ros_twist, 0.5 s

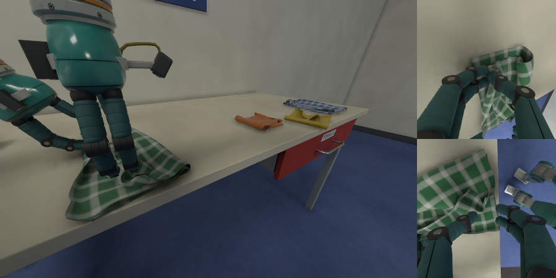R 361 124 868, 0 1 -100, -87 -49 -1, 29, tips 0 -23 145, 12 23 146, -12 23 146. L 477 289 833, 25 -40 -88, 45 -76 48, 0, tips 0 11 146, 12 -5 147, -12 -3 147. Base. Head 0 26. Camera 192 0 977, 90 0 -44, 0 -100 0

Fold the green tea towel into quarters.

right_twist: {linear: {x: 0.014, y: 0.009, z: 0.059}, angular: {x: 0.00, y: 0.00, z: -0.55}}
right_gripper: {position: 0.029}
right_thumb: {thumb_x: 0.000, thumb_y: 0.000, thumb_z: 0.000}
right_index: {index_x: 0.000, index_y: 0.000, index_z: 0.000}
right_middle: {middle_x: 0.000, middle_y: 0.000, middle_z: 0.000}
left_twist: {linear: {x: 0.000, y: 0.000, z: 0.000}, angular: {x: 0.00, y: 0.00, z: 0.00}}
left_gripper: {position: 0.000}
left_thumb: {thumb_x: 0.000, thumb_y: 0.000, thumb_z: 0.000}
left_index: {index_x: 0.000, index_y: 0.000, index_z: 0.000}
left_middle: {middle_x: 0.000, middle_y: 0.000, middle_z: 0.000}
cmd_vel: {linear: {x: 0.000, y: 0.000}, angular: {z: 0.000}}
head: {pan: 0.00, tilt: 0.00}
